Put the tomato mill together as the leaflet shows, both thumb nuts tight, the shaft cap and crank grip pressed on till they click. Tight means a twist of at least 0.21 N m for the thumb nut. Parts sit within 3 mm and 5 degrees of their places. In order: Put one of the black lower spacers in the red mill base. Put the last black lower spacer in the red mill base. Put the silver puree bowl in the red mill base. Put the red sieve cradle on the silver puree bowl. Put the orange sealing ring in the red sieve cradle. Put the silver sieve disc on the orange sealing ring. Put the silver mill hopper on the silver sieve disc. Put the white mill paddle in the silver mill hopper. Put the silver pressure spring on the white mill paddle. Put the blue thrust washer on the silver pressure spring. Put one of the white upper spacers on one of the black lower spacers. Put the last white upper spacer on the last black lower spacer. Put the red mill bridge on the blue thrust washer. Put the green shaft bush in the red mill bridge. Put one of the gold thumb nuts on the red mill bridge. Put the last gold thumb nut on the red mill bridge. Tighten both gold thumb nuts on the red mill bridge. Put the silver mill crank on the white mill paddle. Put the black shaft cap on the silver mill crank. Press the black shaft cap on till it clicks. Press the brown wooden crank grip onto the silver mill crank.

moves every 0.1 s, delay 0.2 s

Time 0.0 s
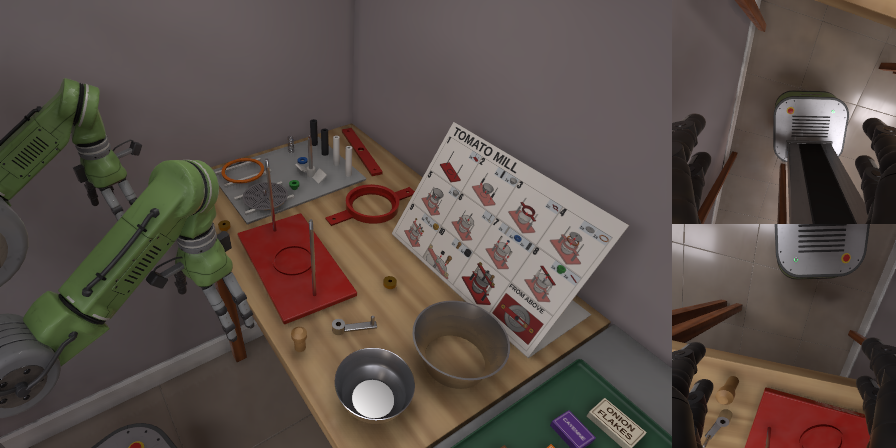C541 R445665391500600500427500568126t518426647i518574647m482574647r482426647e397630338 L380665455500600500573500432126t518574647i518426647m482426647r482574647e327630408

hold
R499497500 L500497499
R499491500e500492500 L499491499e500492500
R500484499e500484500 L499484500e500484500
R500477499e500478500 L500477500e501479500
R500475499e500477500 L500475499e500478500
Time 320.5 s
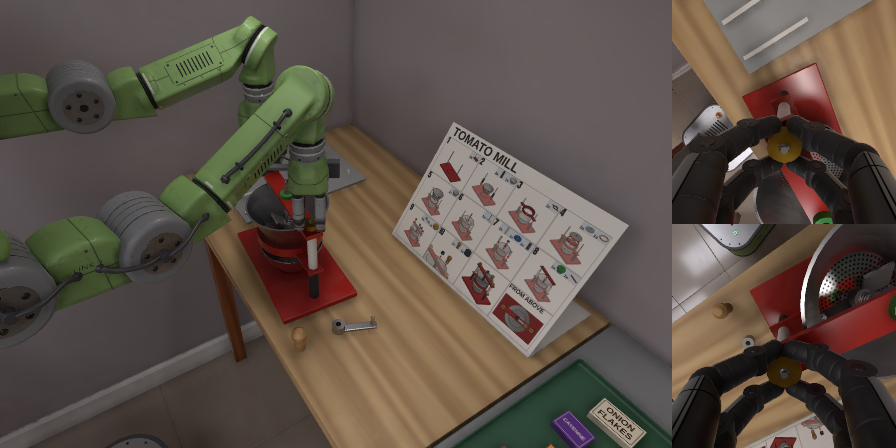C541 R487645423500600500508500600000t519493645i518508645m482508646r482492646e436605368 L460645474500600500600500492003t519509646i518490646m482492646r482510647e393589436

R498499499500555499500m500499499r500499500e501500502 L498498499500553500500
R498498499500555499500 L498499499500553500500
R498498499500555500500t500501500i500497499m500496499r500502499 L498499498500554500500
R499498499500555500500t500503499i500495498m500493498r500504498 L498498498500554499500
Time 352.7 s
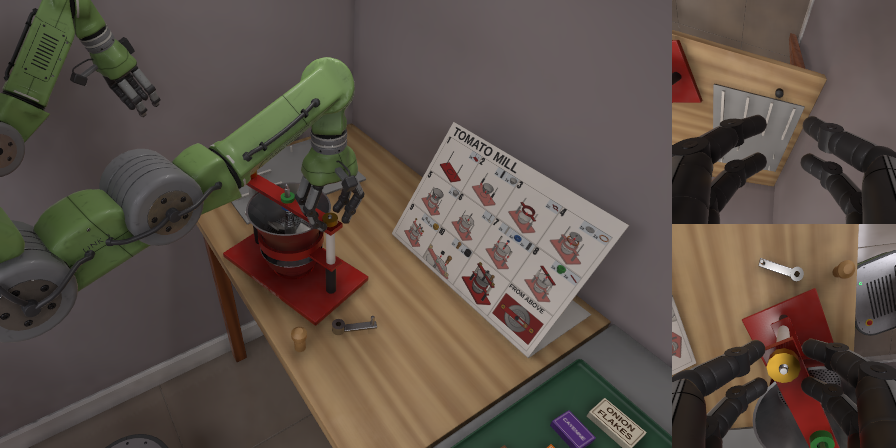C541 R496644426500600500411500455030t519477646i518523647m482523647r482477647e441592372 L390624501522595522427501568029t519523646i518477647m482477646r482523647e347608430

hold
Rt500502500i500497500m500497500r500503500
Rt500505500i500495500m500495500r500505500
Ri500495500m500495500r500505500
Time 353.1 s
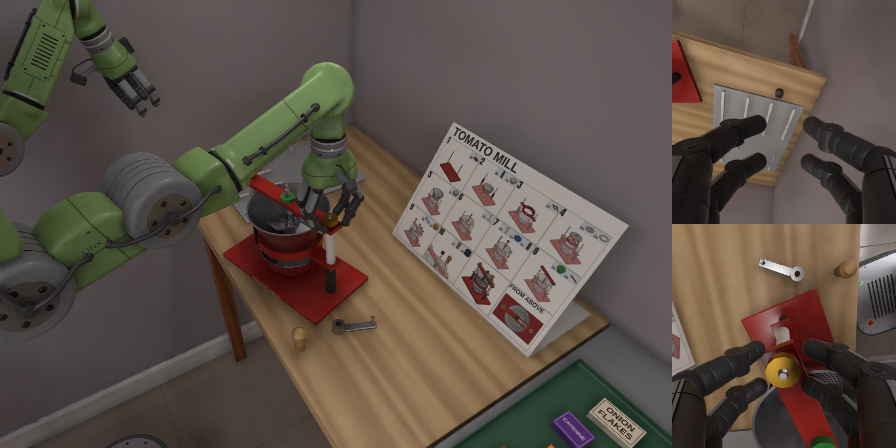C541 R495645426500600500411500455030t519477646i518523647m482523647r482477647e441592372 L390624501522595522427501568029t519523646i518477647m482477646r482523647e347608430

Rt500505500i500495500m500495500r500505500
Rt500505500i500495500m500495500r500505500
Rt500505500i500495500m500495500r500505500
Rt500505500i500494500m500495500r500505500
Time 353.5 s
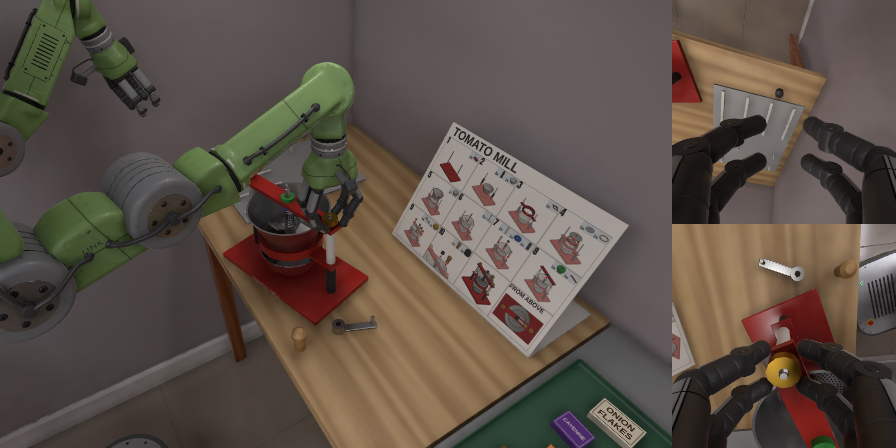C541 R496645426500600500411500455020t519482646i518518647m482518647r482482647e441592372 L390624501522595522427501568029t519523646i518477647m482477646r482523647e347608430

Rt500505500i500494500m500495500r500506500
Rt500505500i500494500m500494500r500506500
Rt500505500i500494499m500499499r500506499
Rt500505500i500494500m500500499r500507499
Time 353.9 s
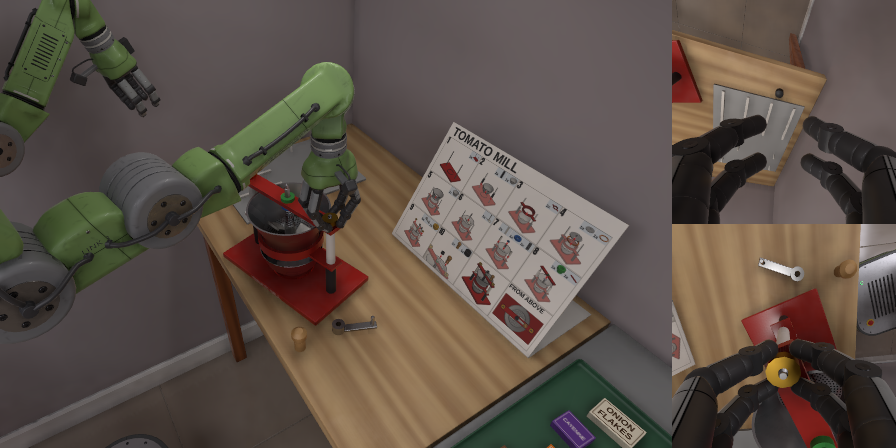C541 R495645426500600500411500455007t519489646i518512647m482513647r482488647e441592372 L390624501522595522427501568029t519523646i518477647m482477646r482523647e347608430

Rt500501500i500497499m500496499r500504499
R499499499500504500500t500511494i500483491m500480492r500518491
R499500499500522500500t499521488i500469481m500466482r500532481
R499499499500543500500t499526483i500462473m500462474r500539472
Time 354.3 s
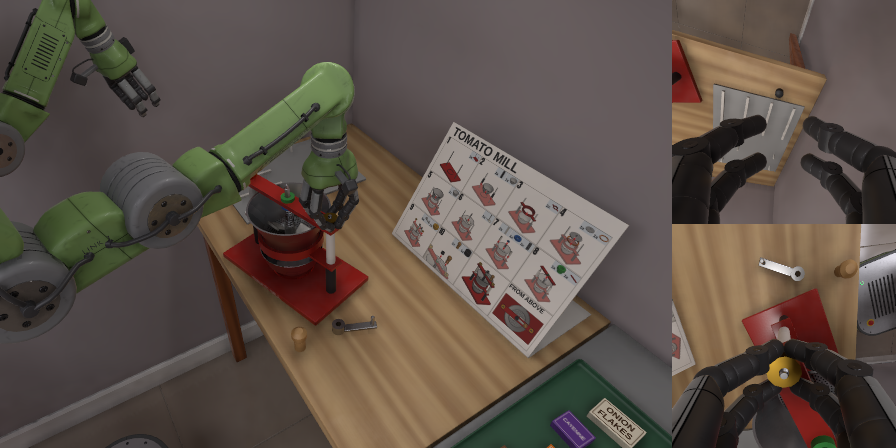C541 R496645426500600500411500455000t519493647i518508648m482512647r482491648e441592372 L390624501522595522427501568029t519523646i518477647m482477646r482523647e347608430

R499498499500553500500t499523485i500466475r500536474
R500498498500555500500r500531477
R500497498500556499500i500471478
R500497498500552500500
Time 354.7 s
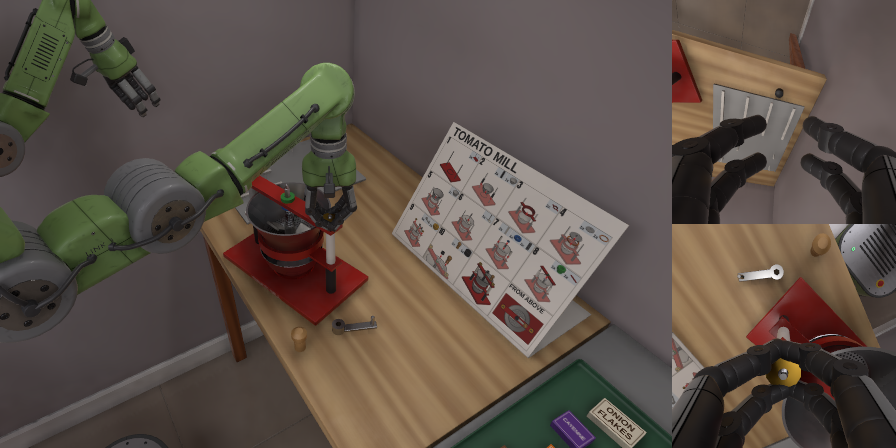C541 R495645426500600500400500505000t520497644i518499643m482506645r482500644e441595372 L390624501522595522427501568029t519523646i518477647m482477646r482523647e347608430

R500497498500533500500
R500497498500513500500
hold
hold
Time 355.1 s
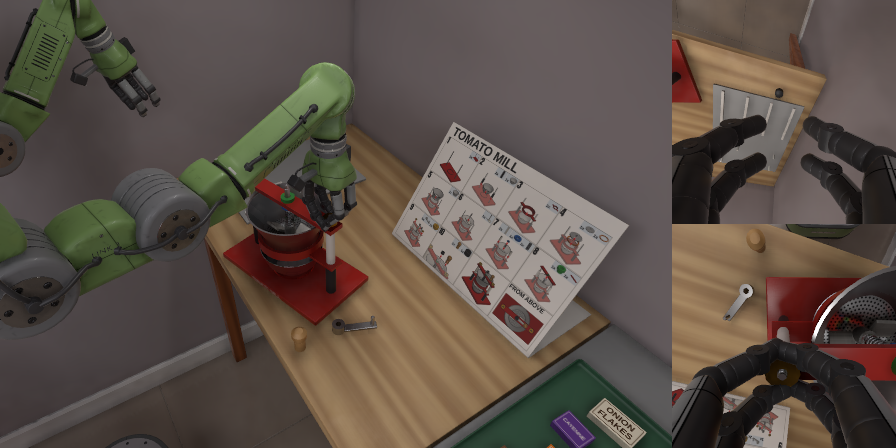C541 R495645426500600500425500566000t520494646i518499643m482508646r482501643e442599373 L390624501522595522427501568029t519523646i518477647m482477646r482523647e347608430

R500497498501522500500e502499501
R500497497501540500500
R500497498500531500500m500462474
R500497498500513500500t499529483
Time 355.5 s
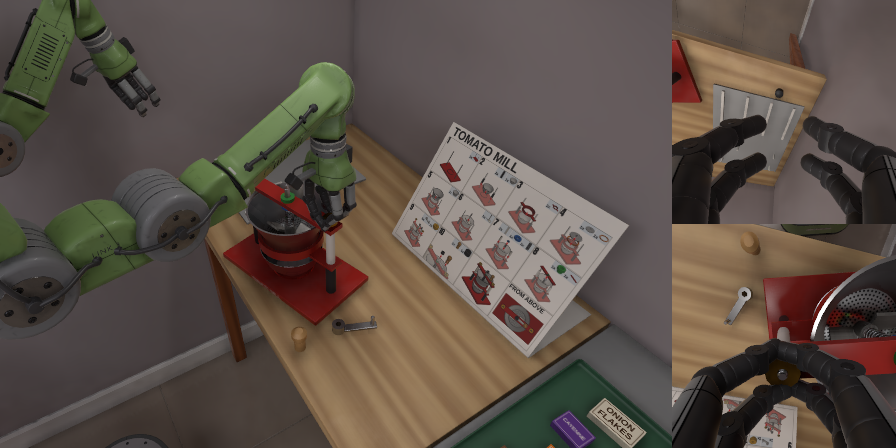C541 R495645426500600500434500575000t520493646i518499643m482508646r482502643e442599373 L390624501522595522427501568029t519523646i518477647m482477646r482523647e347608430

R500497498500504500500
Rr500527479
Rt498529482i500473479m500461475r500526479
Rt498519488i500484488m500472484r500515488
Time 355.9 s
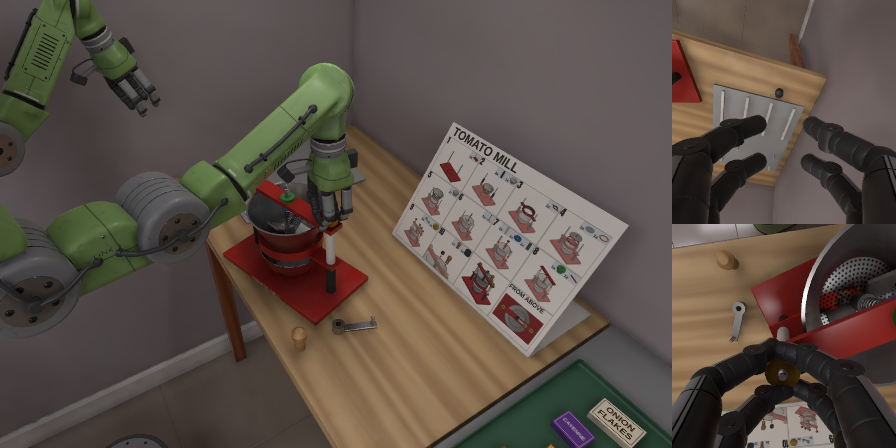C541 R495645426500600500456500590000t520491647i518498643m482509646r482503643e442600373 L390624501522595522427501568029t519523646i518477647m482477646r482523647e347608430

Rt499500496i500508499m500496496r500492499
Rt499485499i500525503m500515500r500474503
Rt499485500i500530505m500517502r500470505
Ri500535506m500518503r500465506
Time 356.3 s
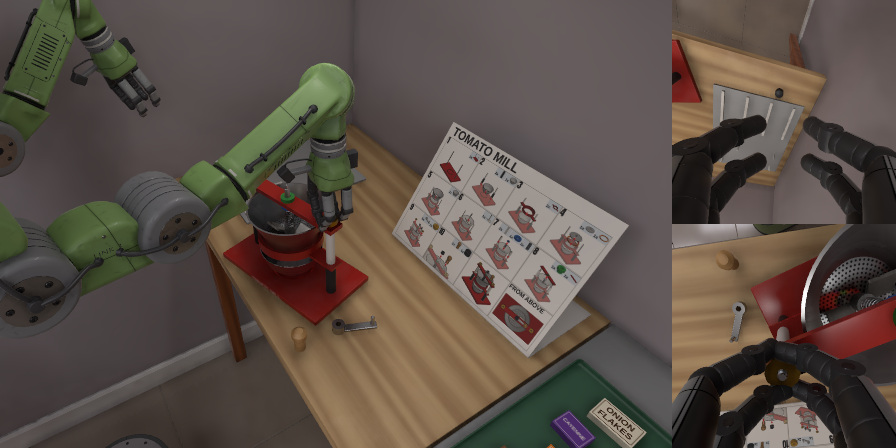C541 R495646427500600500456500590000t520489646i518498642m482509645r482502642e442600373 L390624501522595522427501568029t519523646i518477647m482477646r482523647e347608430

Ri500536506m500513503r500461506
R498498496i500518502m500504501r500473503
Ri500499500r500498500
Ri500492500r500508500
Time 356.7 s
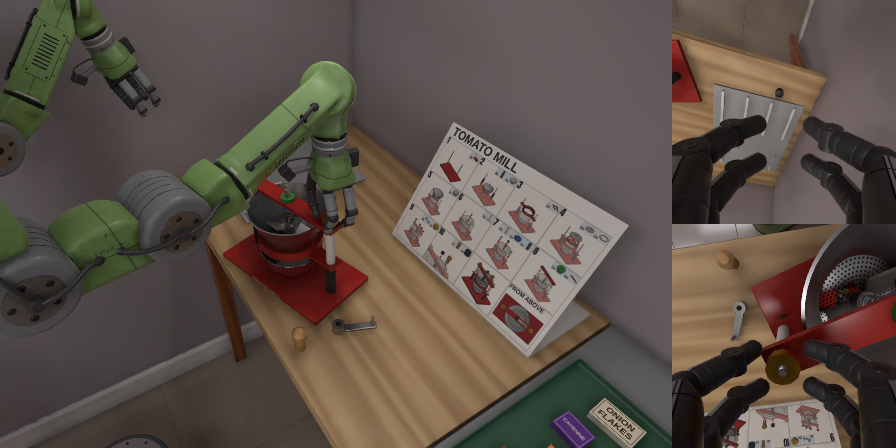C541 R496645426500600500457500590038t519474646i518529646m482526647r482472646e442600373 L390624501522595522427501568029t519523646i518477647m482477646r482523647e347608430

Rr500510500
Ri500496500
hold
R499496499t500497500i500502500m500502500r500498500 L500499497t500503500i500497500m500497500r500503500
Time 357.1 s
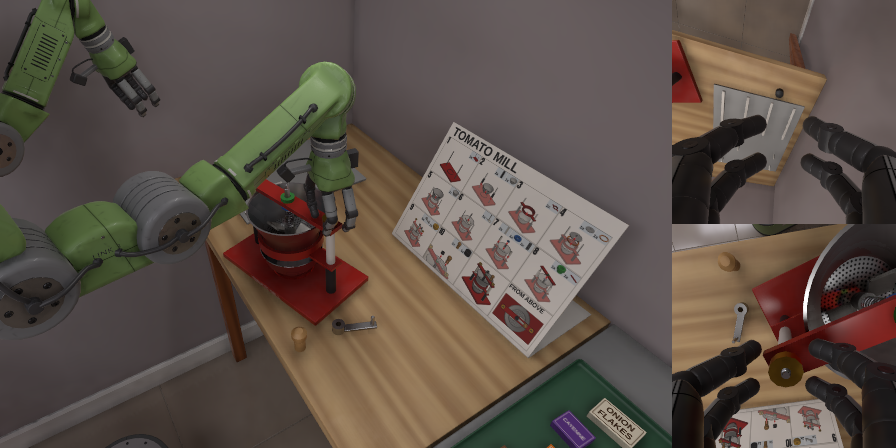C541 R496645426500600500458500591038t519474646i518528647m482527647r482471647e442600373 L390624501522595522427501568029t519523646i518477647m482477646r482523647e347608430

R499483497 L506499491t500507500i500493500m500493500r500507500
R501471494500502500500e502493501 L514499485r500506500e503497492
R504476488500508500500 L517499483
R507489482500515500500 L515499484
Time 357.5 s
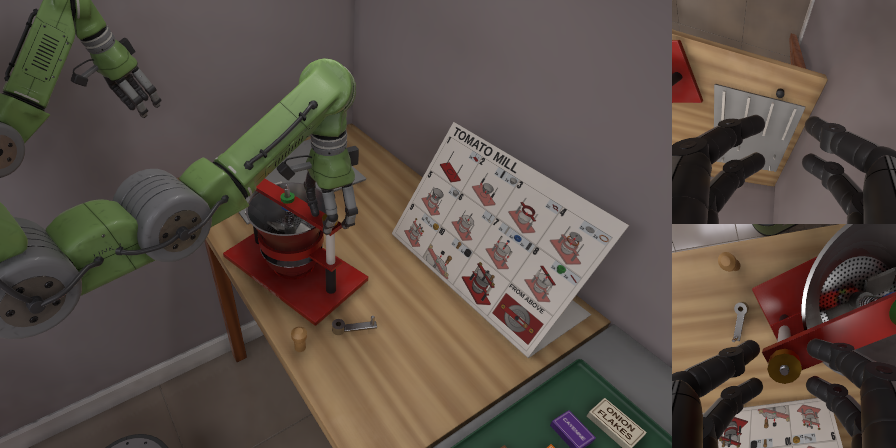C541 R496642426500600500458500591040t519472647i518528647m482528647r482472647e442599373 L391624500522595522427501568035t519526646i518475647m482474647r482526647e347609430

R509497478500518501500 L509499490
R509500476500519501500
R509504476500519500500 L499500499500500500500
R509510476500520500500
